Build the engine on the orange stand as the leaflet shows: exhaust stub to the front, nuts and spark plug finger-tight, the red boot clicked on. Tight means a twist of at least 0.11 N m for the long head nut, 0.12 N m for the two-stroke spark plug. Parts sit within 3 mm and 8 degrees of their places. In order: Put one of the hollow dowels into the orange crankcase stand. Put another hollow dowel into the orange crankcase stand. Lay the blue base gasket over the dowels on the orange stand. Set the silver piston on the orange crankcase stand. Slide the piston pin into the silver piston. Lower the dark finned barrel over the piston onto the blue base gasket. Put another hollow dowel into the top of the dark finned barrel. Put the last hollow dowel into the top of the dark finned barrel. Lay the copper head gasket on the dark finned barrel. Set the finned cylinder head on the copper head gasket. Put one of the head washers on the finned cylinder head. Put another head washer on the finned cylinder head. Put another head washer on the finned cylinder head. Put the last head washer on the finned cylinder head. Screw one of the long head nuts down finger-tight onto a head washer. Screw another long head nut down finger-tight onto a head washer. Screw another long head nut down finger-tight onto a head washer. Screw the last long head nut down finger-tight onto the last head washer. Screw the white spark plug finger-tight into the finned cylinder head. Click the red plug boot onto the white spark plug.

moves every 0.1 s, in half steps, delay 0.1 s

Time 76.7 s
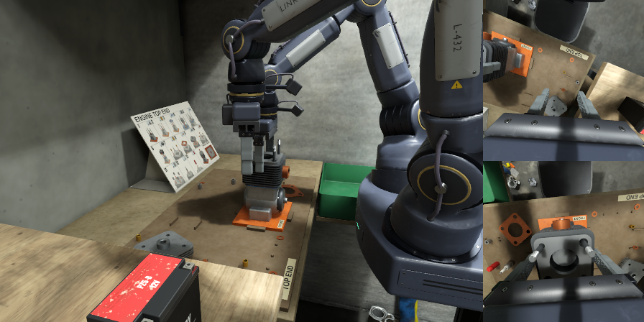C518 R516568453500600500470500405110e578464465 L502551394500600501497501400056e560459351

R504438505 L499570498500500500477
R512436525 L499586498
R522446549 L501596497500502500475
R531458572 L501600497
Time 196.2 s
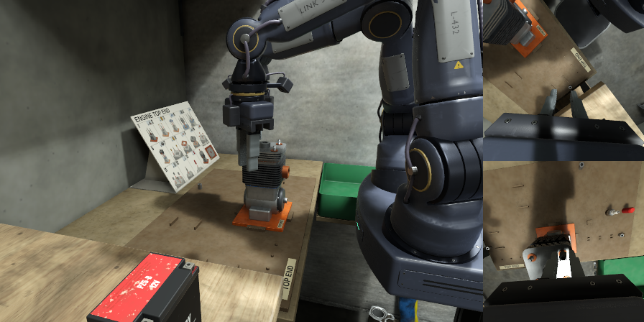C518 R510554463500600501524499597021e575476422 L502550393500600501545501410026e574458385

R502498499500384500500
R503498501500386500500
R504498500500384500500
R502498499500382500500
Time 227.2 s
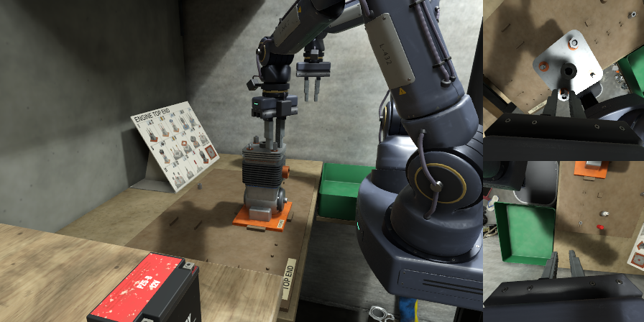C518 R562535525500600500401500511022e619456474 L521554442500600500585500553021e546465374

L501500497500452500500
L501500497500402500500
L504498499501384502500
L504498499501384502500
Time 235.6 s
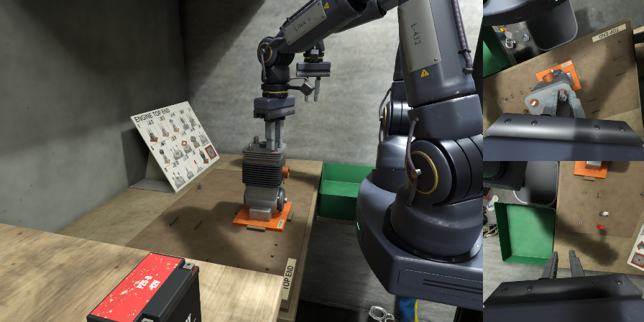C518 R562535525500600500401500511022e619456474 L521554442500600500439500420021e567460389

L501500497500386500500
L501500497500386500500e537508533
L501500497500384500500
L501498497500386500500
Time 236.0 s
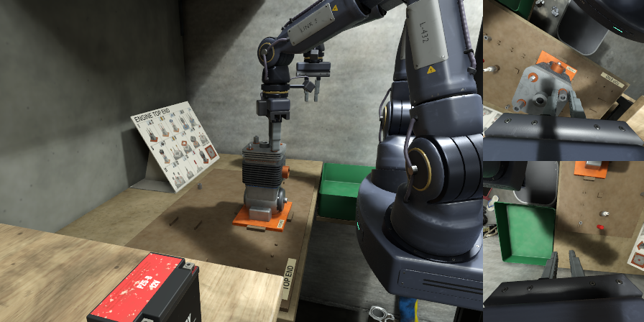C518 R562535525500600500401500511022e619456474 L521554442500600500522500403021e574462395

L501498497500386500500
L501498497501392502479
L501498497501432502500
hold
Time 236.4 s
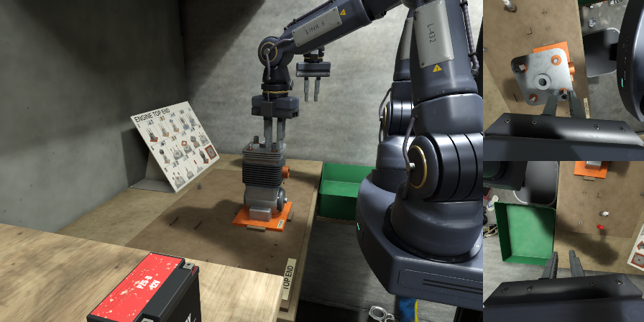C518 R562535525500600500401500511022e619456474 L521554442500600500586500448021e581464402

hold
hold
L501500497500500500500
L501500497500508500500
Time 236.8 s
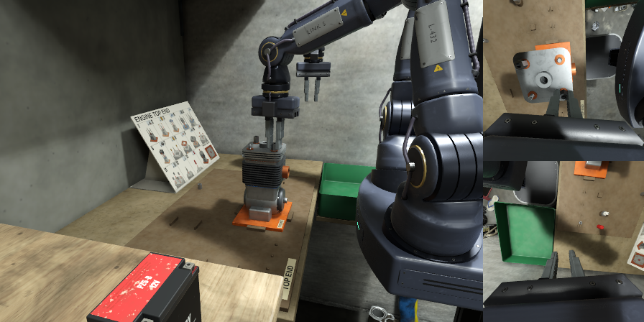C518 R562535525500600500401500511022e619456474 L521554442500600500588500452013e582465403

L501500497500550500500e489494489
L501500497500594500500
L501500497500612500500
L503500497500616500500
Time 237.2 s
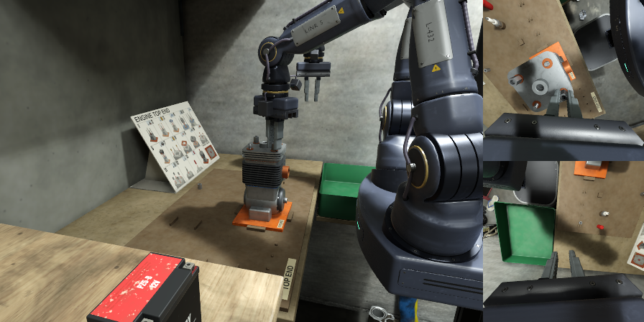C518 R562535525500600500401500511022e619456474 L521554442500600500556500417013e579463400

L503500497500618500500
L503500497500616500500e468494470
L502500495500616500500
L502500495500618500500
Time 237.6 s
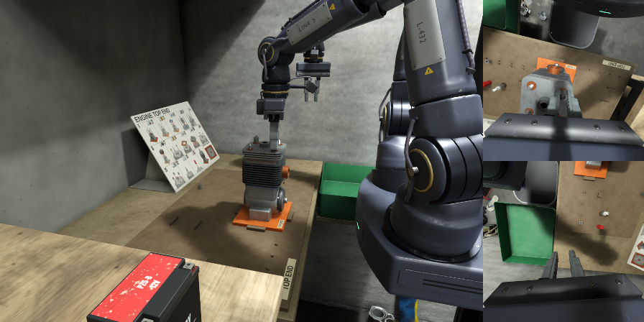C518 R562535525500600500401500511022e619456474 L521554442500600500472500404013e572461392

L502500495500618500500
L502500495500618500500
L502500495500616500500e474500483
L502500495500616500500
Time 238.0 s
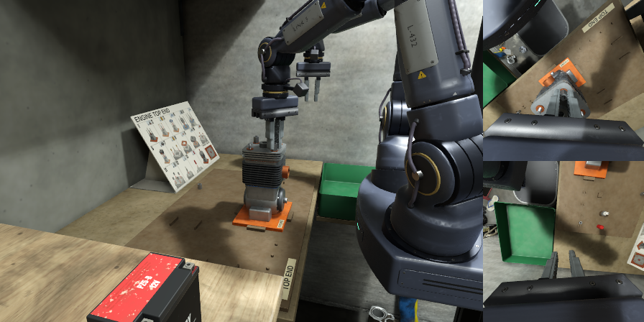C518 R562535525500600500401500511022e619456474 L521554442500600501408500461013e564460386

L502500495498618501500
L501500493498616501500
L500500494500616500500
L500500494500620500500
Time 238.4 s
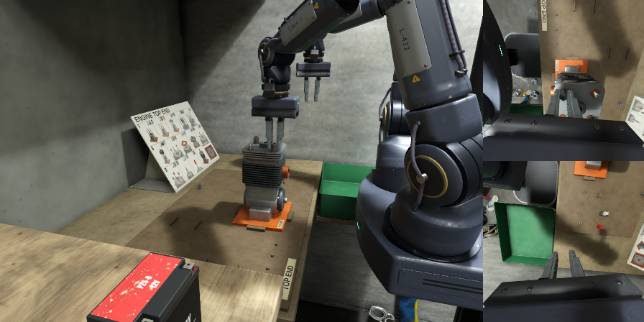C518 R562535525500600500401500511022e619456474 L521554442500600500412500547013e558461382

L500500494498616501500e480506487
L500500494500614500500
L500500496500618500500
L500500496500618500500
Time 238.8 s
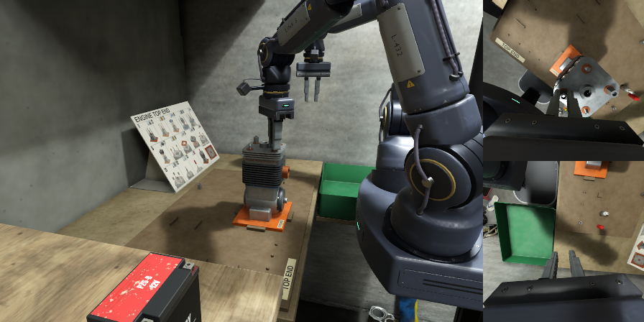C518 R562535525500600500401500511022e619456474 L521554442500600500479500598013e553462378

L500500496501618502500
L500500496501612502500e480506489
L500500496500574500500
hold
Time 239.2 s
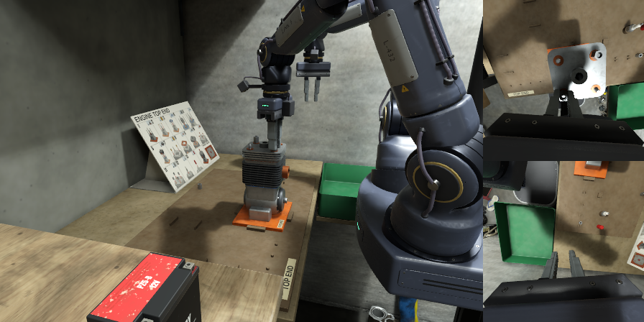C518 R562535525500600500401500511022e619456474 L521554442500600500556500583015e548464375

L500500496500506500500
hold
L500500496500500500510
L500500496500500500506
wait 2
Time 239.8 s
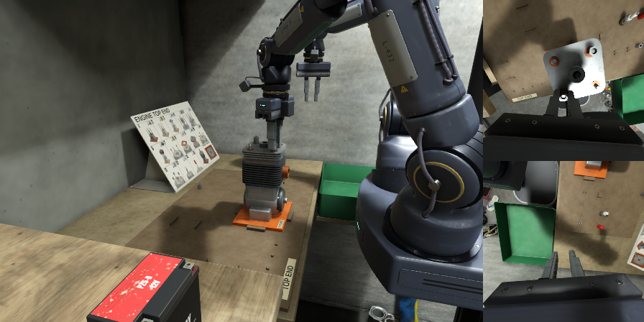C518 R562535525500600500401500511022e619456474 L521554442500600500561500579015e547464375

hold
hold
hold
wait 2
R506490498500494500500 L502484499
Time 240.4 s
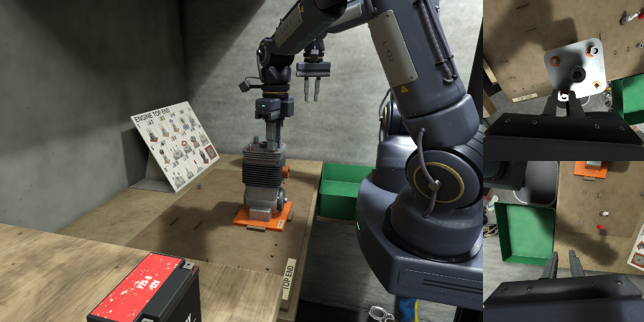C518 R562535525500600500401500511022e619456474 L521554442500600500561500579021e547464375

R511482500500482500500 L502468499
R514476498500460500500 L505446507500496500500
R516476498500440500500e510500492 L508434520499488498500
R517474500500428500500e513500495 L516438550497470497500
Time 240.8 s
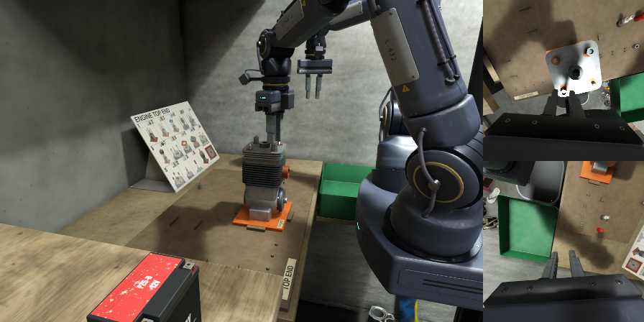C518 R564531525500600500401500490022e620456471 L521546443500600500559500581021e549463374

R516474502500422500500e510500494 L523456579496450495503
R516474502500420500500 L528480596497434493500
R518476501500420500500 L528502603498426490504
R519474499500420500500e493498477 L531516604498422490500
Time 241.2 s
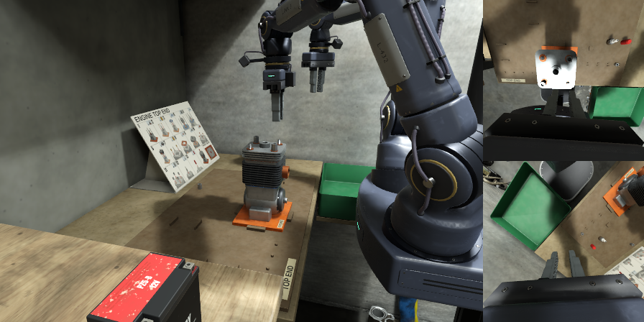C518 R567526525500600500418500443022e621456470 L525538458504600499529500596021e549465386

R519474499500418500500e490498476 L531526604500420489503
R519474499502420499500e493498481 L527536599503422490500
R519476499502420499500e498498486 L526544597505422491500
R521476498500418500500e493498483 L526552595507420491500
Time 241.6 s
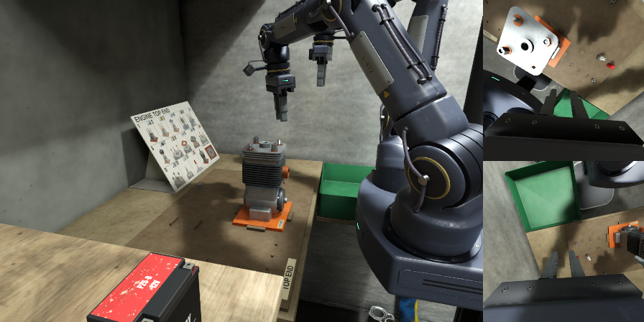C518 R570521526500600500465500406022e620455465 L531543481512599503472501596028e550474406

R522478500500422500500e495500487 L523556590508422493500
R523478499500424500500e494500485 L521564589508420493500
R523482499500434500500e492500486 L518570581510422494503
R523488499502456499500e490500487 L514578572511422496500
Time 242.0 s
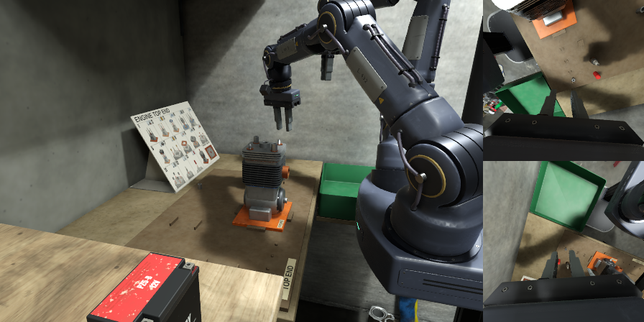C518 R575516527499600500529500404022e618455460 L536558504512598516418501557028e555486423

R519492499502476499500e491500489 L513586564512422497500
L508592553511426500500
R506498498 L505596539509436501500
L501588523507458501500
